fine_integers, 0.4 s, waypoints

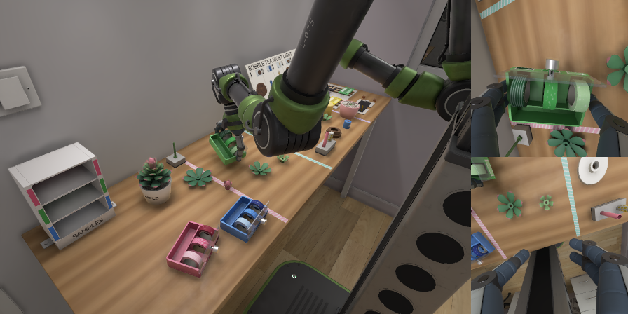R 256 -144 984, -11 -1 -99, -22 -97 4, 62, tips 0 -40 145, 12 39 147, -12 39 147. L 471 -37 870, 28 -16 -95, -91 27 -31, 112, tips 0 64 147, 12 -65 147, -12 -65 147. Base. Camera -8 552 1354, 49 -65 -58, -78 -63 4
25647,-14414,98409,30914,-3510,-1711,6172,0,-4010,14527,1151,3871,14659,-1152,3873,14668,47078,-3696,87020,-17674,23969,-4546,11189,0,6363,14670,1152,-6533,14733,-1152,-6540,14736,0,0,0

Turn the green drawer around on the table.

25640,-14416,98410,30906,-3509,-1696,6223,0,-4037,14528,1151,3889,14653,-1152,3890,14661,48517,-3949,86355,-13144,26557,-4015,9709,0,2858,14814,1152,-3451,14952,-1152,-3459,14961,-4,3,-1
